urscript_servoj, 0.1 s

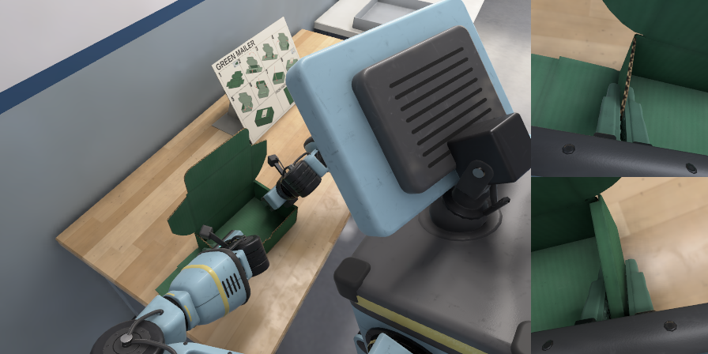R joints 112 29 -108 112 46 -73 96, 528 -98 25, 53 1 -85, -1 -100 -1, 14. L joints 114 34 -116 119 27 -74 106, 536 135 36, 72 1 -70, 1 -100 0, 2. Torso joints 414. Base. Camera 134 380 834, 42 -51 -75, -77 -64 0
servoj([1.9540, 0.5026, -1.8844, 1.9494, 0.7986, -1.2694, 1.6730]) # right
rq_move(221) # right
servoj([1.9876, 0.5895, -2.0168, 2.0770, 0.4629, -1.2938, 1.8472]) # left
rq_move(250) # left
set_torso([0.414])
set_base([0.000, 0.000, 0.0000])

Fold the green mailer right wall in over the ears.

servoj([1.9731, 0.4862, -1.9041, 1.9564, 0.7765, -1.2851, 1.7093]) # right
servoj([1.9818, 0.5892, -2.0209, 2.0768, 0.4482, -1.2935, 1.8546]) # left
rq_move(255) # left
set_torso([0.412])
